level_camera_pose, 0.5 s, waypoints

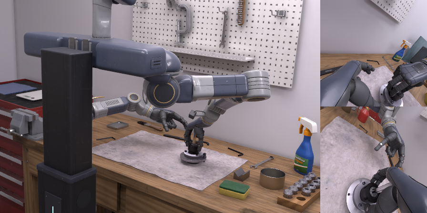R 170 602 1643, 0 100 0, -54 0 84, 52, tips 14 13 124, 24 80 125, 6 80 125, -9 40 65, -22 39 59. L 97 559 1750, 51 47 -72, -81 0 -58, 93, tips 15 7 124, 24 -101 125, 7 -101 125, -10 -40 66, -22 -39 59. Base. Camera 677, 1 26 97, 100 -4 0
R542651661500600500446500584052t500500500i500500500m500500500r500500500l500500500 L524640688551547428419500442093t500500500i500500500m500500500r500500500l500500500 B500500500

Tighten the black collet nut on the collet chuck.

R542651661501600500401501511053
